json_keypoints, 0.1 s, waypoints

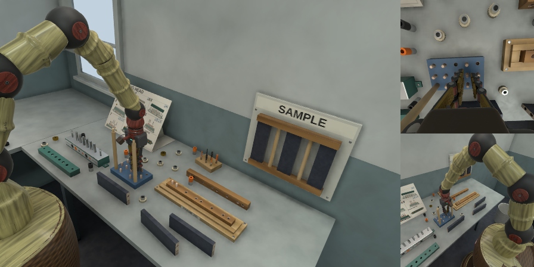R 573 -42 73, 0 0 -100, -20 -98 0, 18. Base. Camera -219 -688 812, 80 35 -48, 44 -89 9
{"arm": {"points": [572.6, -41.7, 192.8, 576.8, -23.0, 72.8, 569.2, -60.1, 72.8]}, "base": [0.0, 0.0, 0.000]}

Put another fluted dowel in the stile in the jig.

{"arm": {"points": [572.8, -41.5, 182.9, 576.8, -22.8, 62.9, 569.4, -60.0, 62.9]}, "base": [0.3, 0.0, 0.000]}
